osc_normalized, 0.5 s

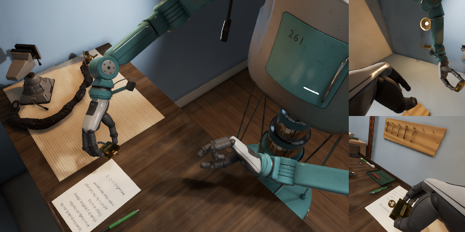R 600 -244 103, 0 43 -91, 95 28 13, 44, tips 15 18 124, 22 76 125, 4 77 125. L 441 -16 162, 88 -43 -19, 1 41 -91, 9, tips 15 -30 124, 15 -64 125, 7 -44 74. Camera 743 241 808, -40 -50 -77, -78 63 0

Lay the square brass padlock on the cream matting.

[0.164, -0.584, -0.249, -0.233, 0.170, -0.680, 0.40, 0.010, -0.002, -0.005, 0.000, 0.000, 0.000, 0.000, 0.000, 0.000, 0.000, 0.000, 0.000, 0.000, 0.000, 0.000, 0.82, 0.000, 0.000, 0.000, 0.000, 0.000, 0.000, 0.000, 0.000, 0.000]
